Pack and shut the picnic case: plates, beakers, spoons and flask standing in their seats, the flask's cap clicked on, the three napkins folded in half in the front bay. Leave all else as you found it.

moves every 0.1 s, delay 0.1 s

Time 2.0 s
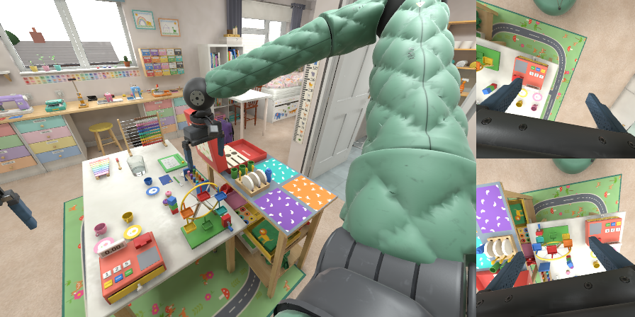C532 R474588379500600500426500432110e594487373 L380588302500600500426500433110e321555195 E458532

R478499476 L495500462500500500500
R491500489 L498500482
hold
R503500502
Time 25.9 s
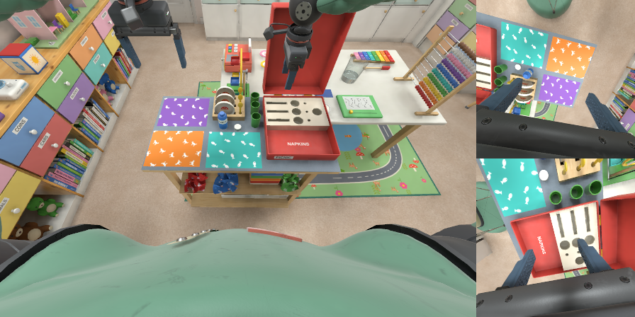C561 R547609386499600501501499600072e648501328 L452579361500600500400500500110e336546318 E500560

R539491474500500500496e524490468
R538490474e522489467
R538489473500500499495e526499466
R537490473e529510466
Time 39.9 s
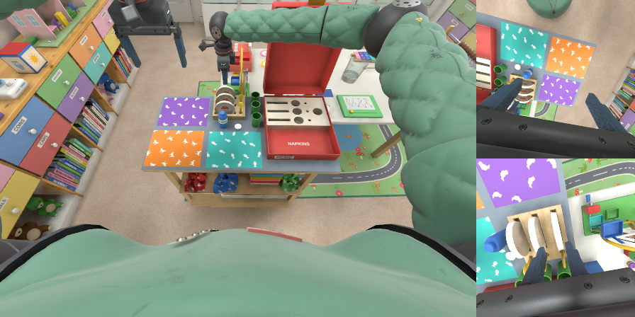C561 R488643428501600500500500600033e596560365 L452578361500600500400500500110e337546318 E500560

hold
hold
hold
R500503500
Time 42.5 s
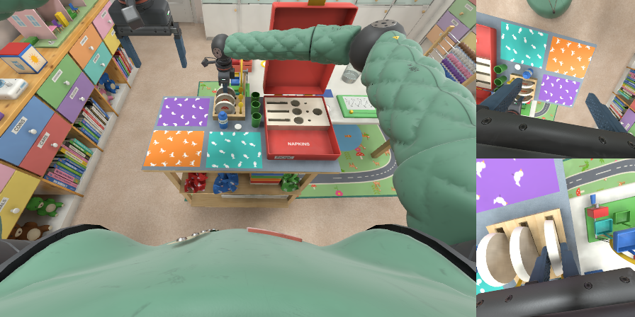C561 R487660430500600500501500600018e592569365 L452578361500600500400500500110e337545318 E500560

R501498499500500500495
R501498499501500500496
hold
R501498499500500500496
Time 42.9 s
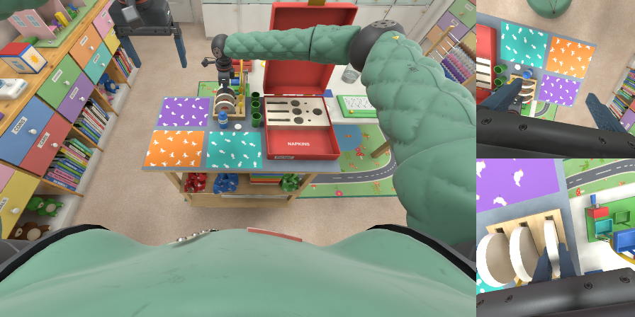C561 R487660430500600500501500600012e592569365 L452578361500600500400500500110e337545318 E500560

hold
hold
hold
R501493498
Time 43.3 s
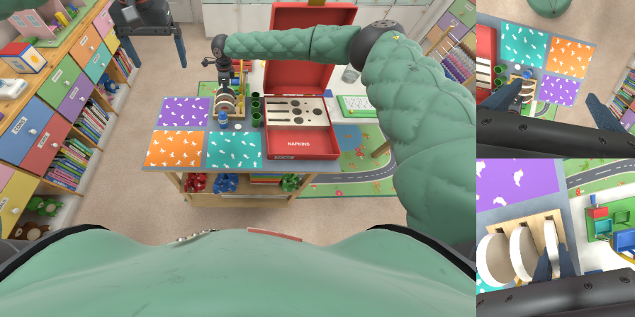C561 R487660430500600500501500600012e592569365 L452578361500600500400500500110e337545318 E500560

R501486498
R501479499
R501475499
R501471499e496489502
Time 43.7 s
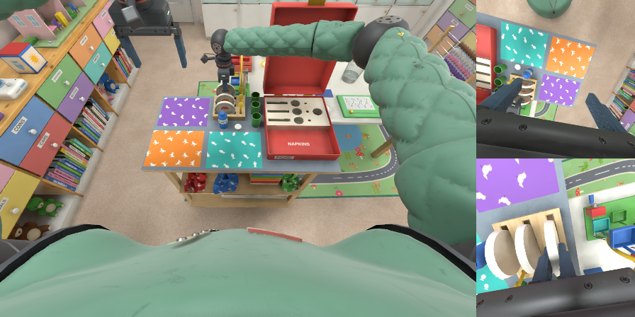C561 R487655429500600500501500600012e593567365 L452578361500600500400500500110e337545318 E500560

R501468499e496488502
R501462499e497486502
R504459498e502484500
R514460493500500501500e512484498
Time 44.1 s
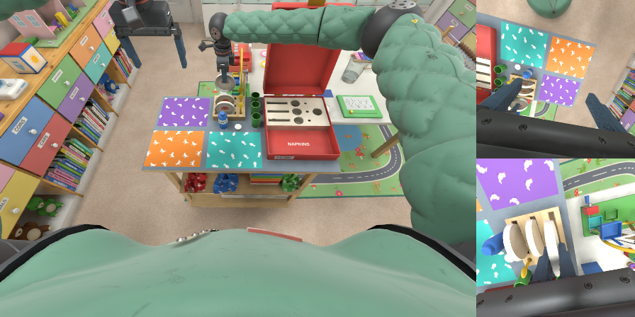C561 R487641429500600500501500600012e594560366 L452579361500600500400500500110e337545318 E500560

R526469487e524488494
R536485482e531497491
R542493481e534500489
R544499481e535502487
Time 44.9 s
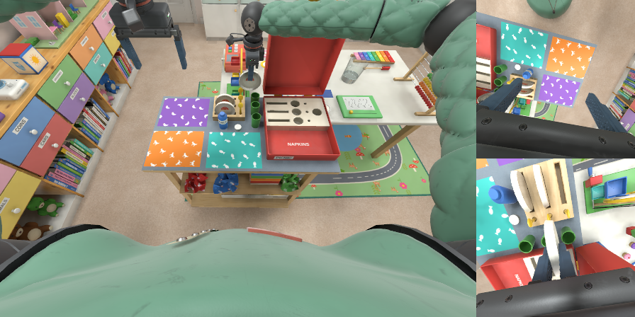C561 R518632419499600500501500600012e624553356 L452579361500600500400500500110e336546318 E500560

R547503498
R548501500
R547504499e523503485
R541507499
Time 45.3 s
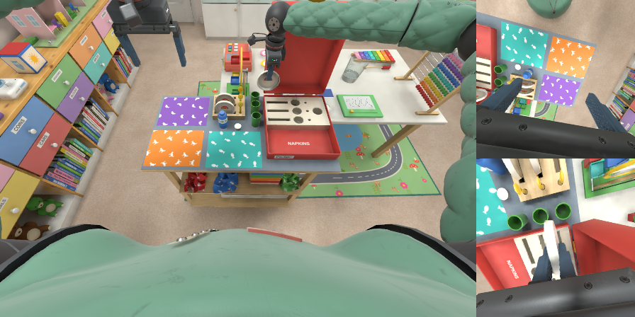C561 R537632419499600500501500600012e638552347 L452578361500600500400500500110e336545318 E500560

R534511499
R523519499
R513522500
R505525499
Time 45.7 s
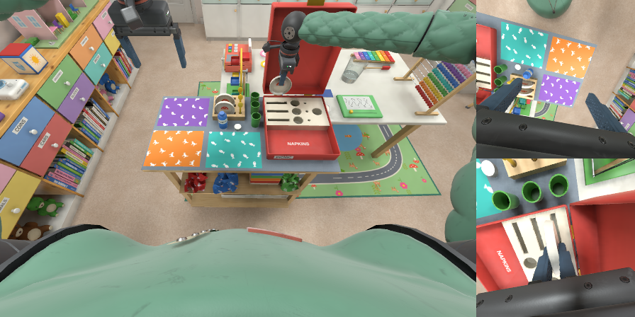C561 R550639419499600500501500600012e646555341 L452578361500600500400500500110e336546318 E500560

R501524498e491512506
R500518499
R500511499
R501506498
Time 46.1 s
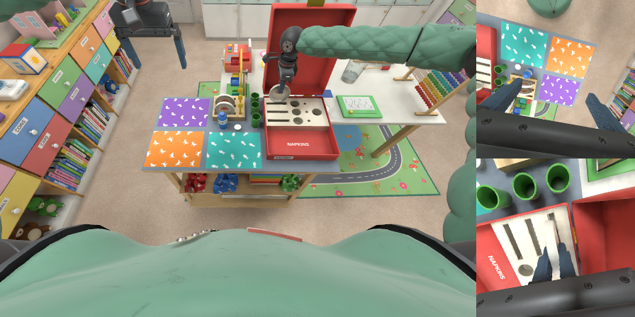C561 R550649419499600500501500600012e646560341 L452579361500600500400500500110e336546317 E500560

hold
hold
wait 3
R499499500
hold
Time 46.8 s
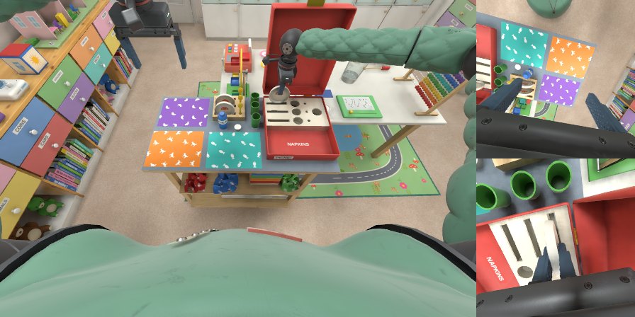C561 R550650419499600500501500600012e646561341 L452579361500600500400500500110e336546318 E500560

R500498499
hold
hold
R501503499
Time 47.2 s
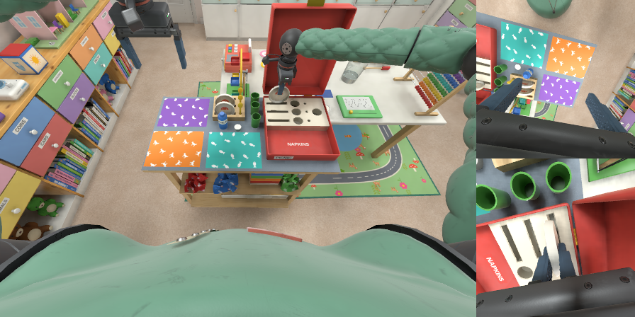C561 R550650419499600500501500600012e646561342 L452579361500600500400500500110e336546318 E500560

R501508499500499499500
R500510499
R500510499
R501511499
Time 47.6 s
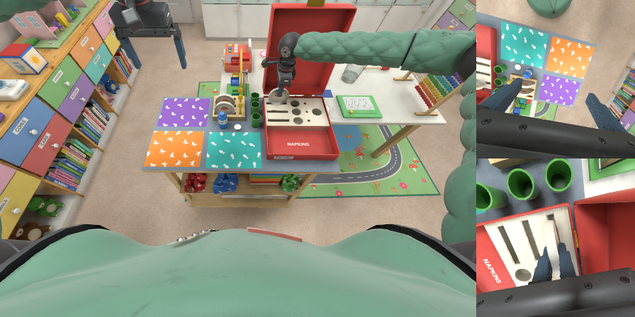C561 R550654419500600500500500600012e645562342 L452579361500600500400500500110e336546318 E500560

R501510499
R501509499
R501507499
R500504499
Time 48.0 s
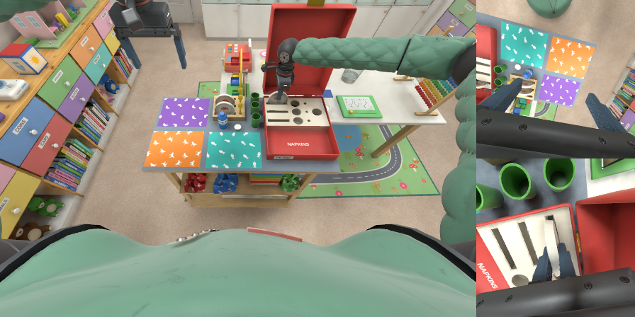C561 R550659419500600500500500600012e644565342 L452579361500600500400500500110e336546318 E500560

hold
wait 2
R501499499500500500518
hold
hold
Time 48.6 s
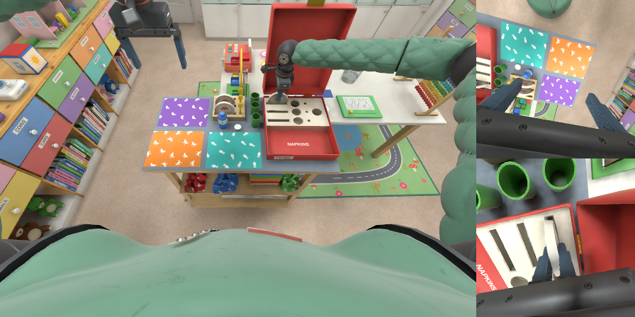C561 R550660419500600500500500600012e644566342 L452579361500600500400500500110e336546318 E500560

hold
hold
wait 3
R501492498
R501485498e496494504
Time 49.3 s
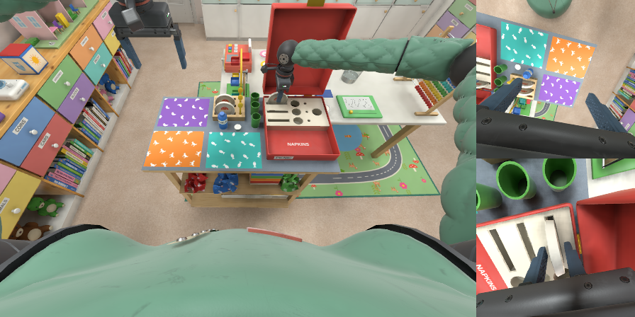C561 R550660419500600500500500600030e644566342 L452579361500600500400500500110e336546318 E500560

R500477499
R499471500
R496467499500501501500
R491469498
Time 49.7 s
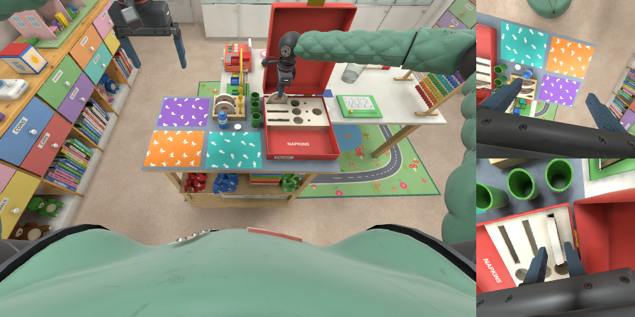C561 R550651419500600500500500600030e645561342 L452579361500600500400500500110e336546318 E500560

R478478498e483493513
R465487499e472497520
R456493499e466502523
R452497498e462505524
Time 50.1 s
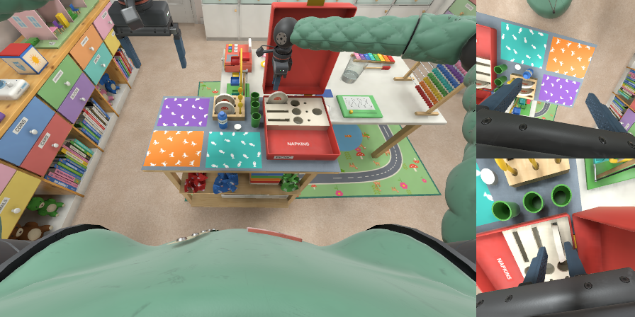C561 R541642419500600500501500600030e641557346 L452579361500600500400500500110e335546318 E500560

R452499498e463506522
R454498498501500500500e462505521
R453498497e459507521
R453498498e459508519
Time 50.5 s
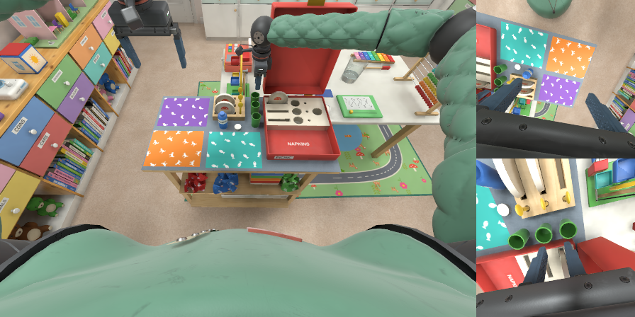C561 R521641418500600500501500600030e627557354 L452579361500600500400500500110e336546317 E500560

R453499498e458506518
R454499498
R456499498
R460503497
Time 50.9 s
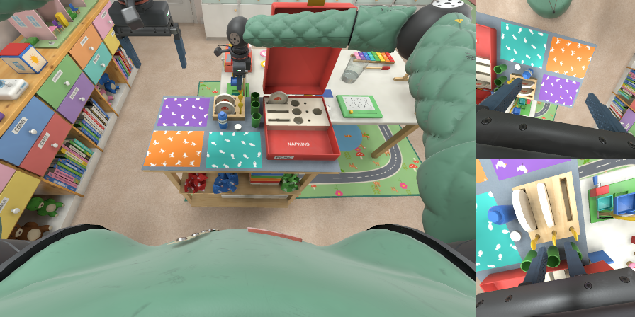C561 R501641418500600500501500600030e611558361 L452579361500600500400500500110e336546318 E500560

R471510498
R483516498e476513506
R493516499e485511503
R497512499
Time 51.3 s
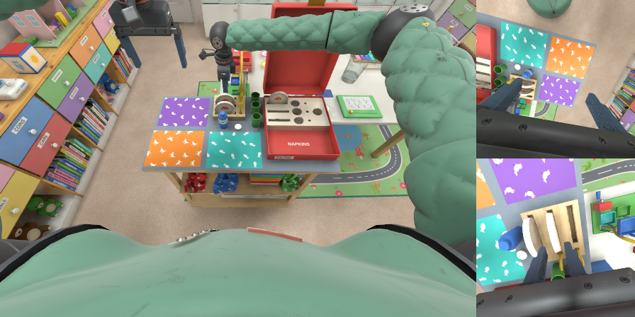C561 R488646418500600500501500600030e600562364 L452579361500600500400500500110e337546318 E500560

R501506499
hold
hold
hold
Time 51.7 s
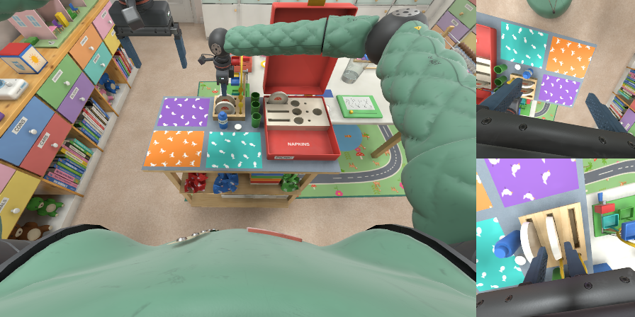C561 R487649417500600500501500600030e599563364 L452579361500600500400500500110e337546318 E500560

hold
R502499499
R503499499
hold
R501498499
hold
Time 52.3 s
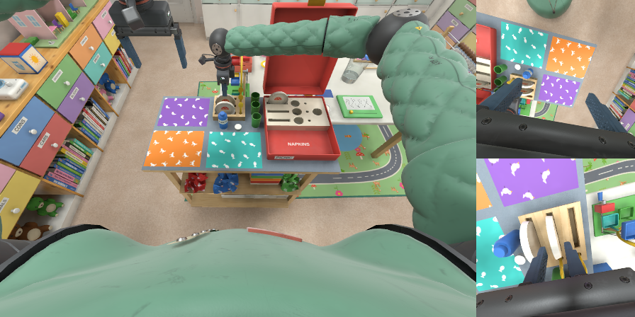C561 R488650418500600500501500600030e599564364 L452579361500600500400500500110e337546318 E500560

hold
R501503499
R501507499
R501512499
R500514499
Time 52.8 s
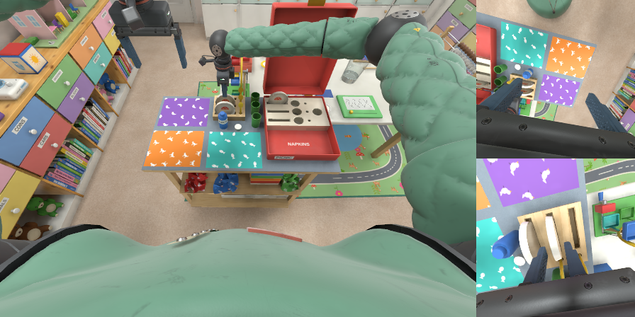C561 R487651418500600500501500600030e599565364 L452579361500600500400500500110e337546318 E500560

R500515499
R500514499
R500511499500500500500
R500508498e492506501
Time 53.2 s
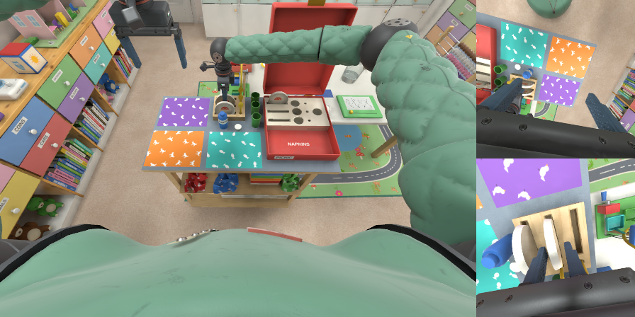C561 R487658418500600500501500600030e598569364 L452579361500600500400500500110e337546318 E500560

R501503499
hold
hold
hold
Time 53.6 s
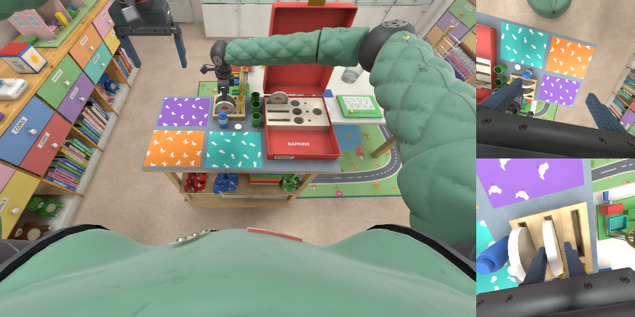C561 R487660418500600500501500600030e597569364 L452579361500600500400500500110e337545318 E500560

R501499499500500500495
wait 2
R500498499500500500495
hold
R501498499500500500495
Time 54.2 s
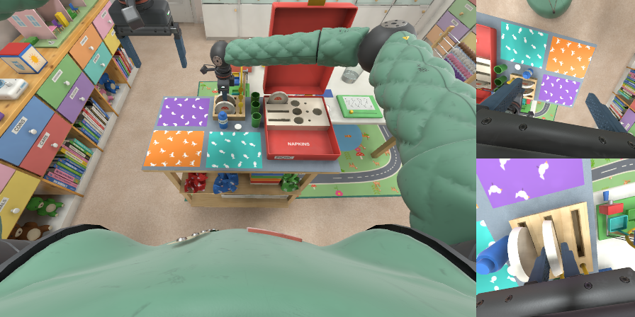C561 R487660418500600500501500600020e597569364 L452579361500600500400500500110e337545318 E500560

hold
R501499499500500500495
hold
R501499499500500500496
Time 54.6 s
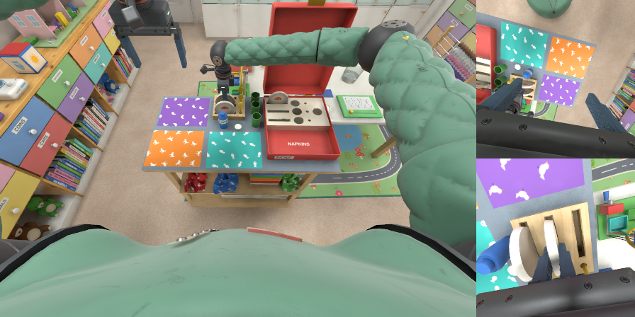C561 R487660418500600500501500600012e597569364 L452579361500600500400500500110e337545318 E500560

hold
hold
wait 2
R501493499
R501486499
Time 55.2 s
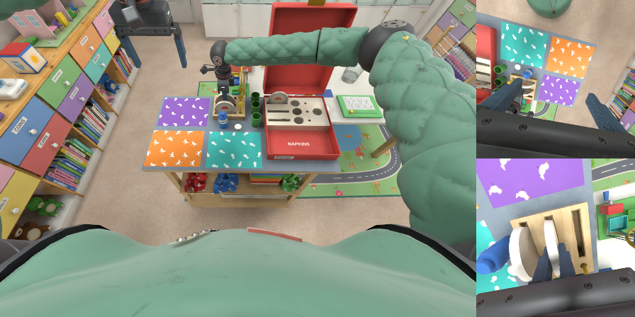C561 R487660418500600500501500600012e597569364 L452579361500600500400500500110e337546318 E500560

R501478499500500501500
R501474499
R501470499
R501466499e498484502
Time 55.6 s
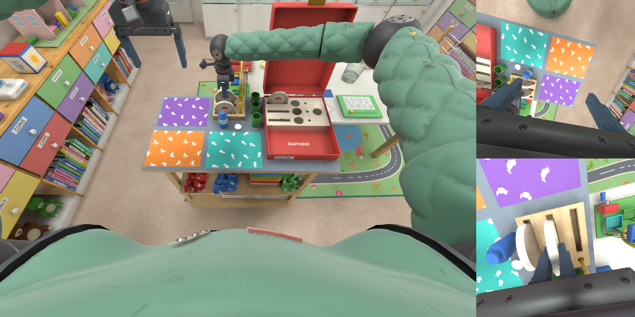C561 R487653418500600500501500600012e599566364 L452579361500600500400500500110e337545318 E500560

R501461499
R504456499
R516462495
R530472493
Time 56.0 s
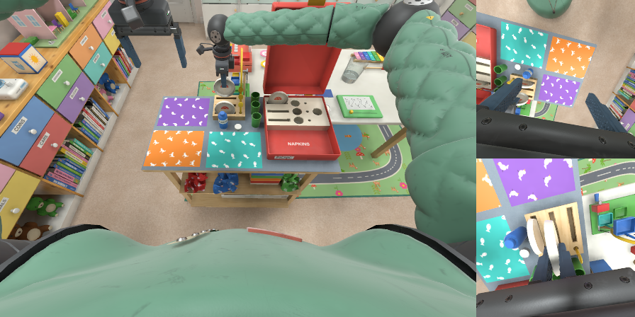C561 R488637418500600500501500600012e601557364 L452578361500600500400500500110e337545318 E500560

R541485491e530495490
R546495491e533497488
R548499490e534500486
R547502489e535504484
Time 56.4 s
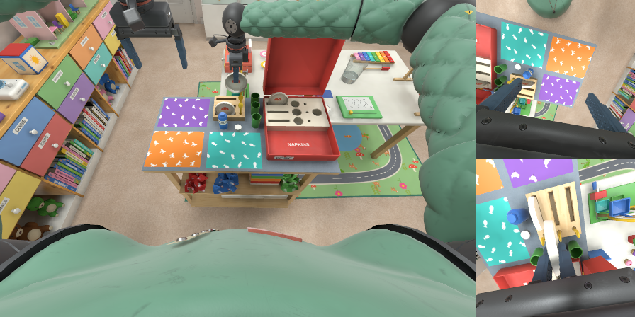C561 R503630415499600500501500600012e616553359 L452579361500600500400500500110e337546318 E500560

R546498490e534502483
R548502489e533505482
R548500490e532504481
R547500490e531503480
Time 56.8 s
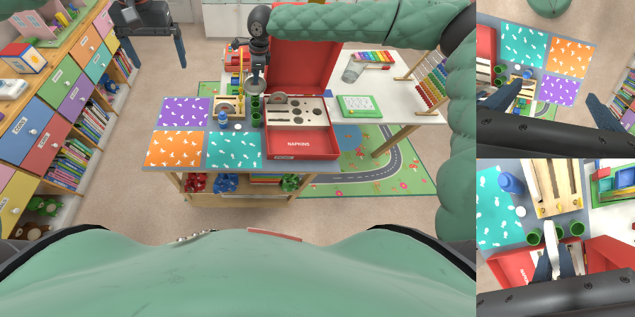C561 R523631411500600500501500600012e633552351 L452579361500600500400500500110e336546318 E500560

R546501490e529502480
R544502491e527502480
R538507492e523506482
R528513494e513509489
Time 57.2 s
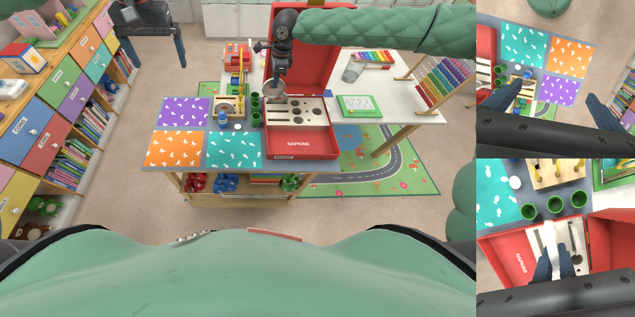C561 R542632407499600500501500600012e647552341 L452578361500600500400500500110e336546318 E500560

R517521496e503512497
R508524498
R503526499
R501524499
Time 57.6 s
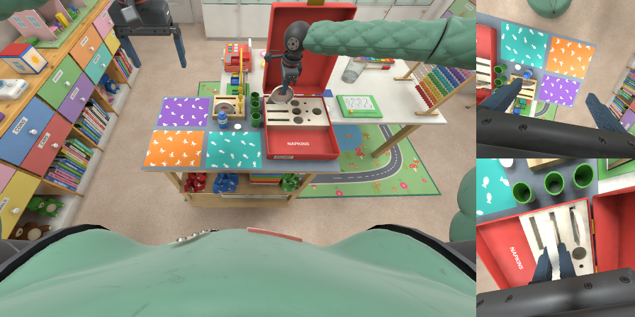C561 R550640406499600500501500600012e652555337 L452578361500600500400500500110e336546318 E500560

R500520498
R500513499
R500505499
hold
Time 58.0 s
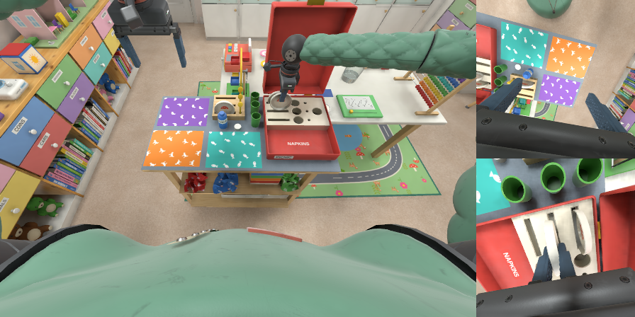C561 R550649406500600500501500600012e652560337 L452578361500600500400500500110e336546318 E500560

hold
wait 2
R500499499
R499499499
hold
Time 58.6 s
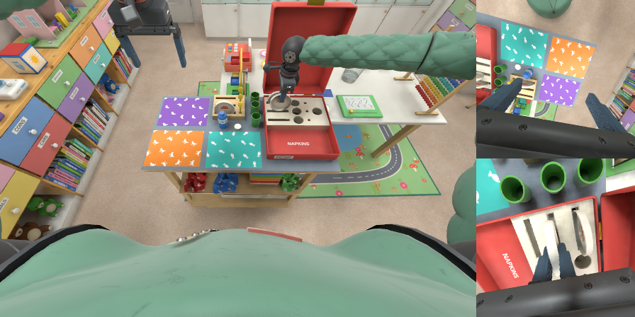C561 R550650406500600500501500600012e652560337 L452578361500600500400500500110e336546318 E500560

hold
hold
R501503499500499500500
R500507498
R500510498e492505506
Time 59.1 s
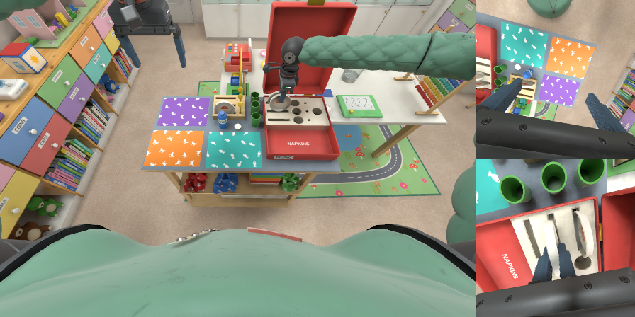C561 R550651406500600500500500600012e651561337 L452578361500600500400500500110e336546318 E500560

R500510499
R501510499500500499500
R501510499
R500509499500500500500
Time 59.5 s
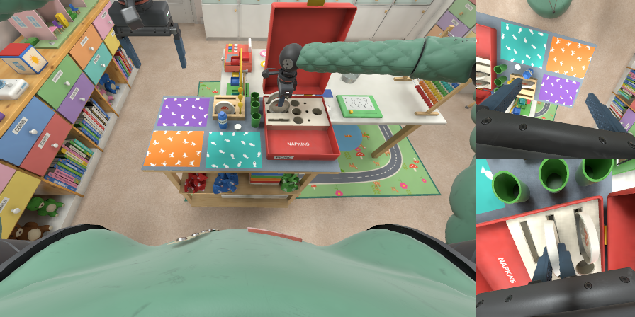C561 R550656406501600500500500600012e650562338 L452579361500600500400500500110e336546318 E500560

R500508499
R500504498
hold
hold
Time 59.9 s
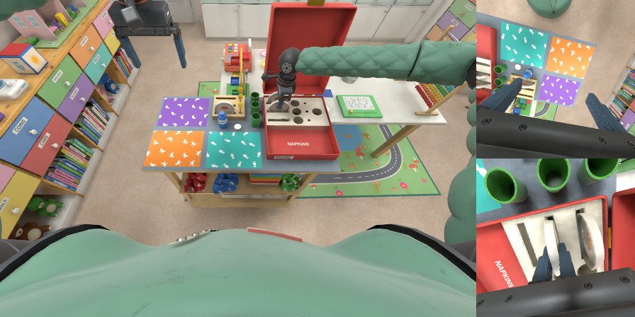C561 R550659405500600500500500600012e650564338 L452579361500600500400500500110e336546318 E500560

hold
R500499499500500500518
hold
hold
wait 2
